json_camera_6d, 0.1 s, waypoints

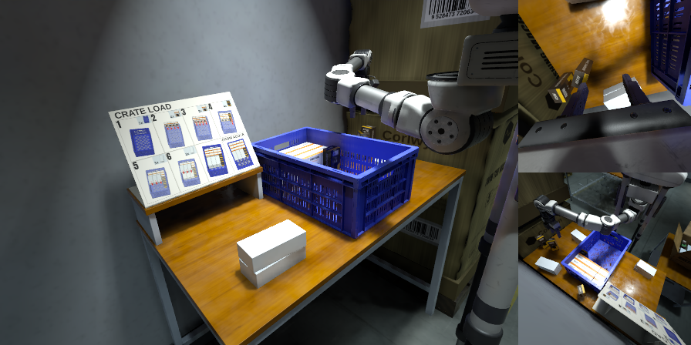R 433 -259 1214, 7 91 41, -83 28 -49, 62. Base. Camera 1327, -9 -92 -39
{"arm": {"position": [0.433, -0.259, 1.214], "rotation": [0.560, 0.302, -0.772, -0.826, 0.281, -0.489], "gripper": 0.062}, "base": [0.000, 0.000, 0.000]}

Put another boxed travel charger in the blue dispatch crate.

{"arm": {"position": [0.465, -0.271, 1.257], "rotation": [0.244, 0.370, -0.896, -0.967, 0.168, -0.194], "gripper": 0.062}, "base": [0.000, 0.000, 0.000]}
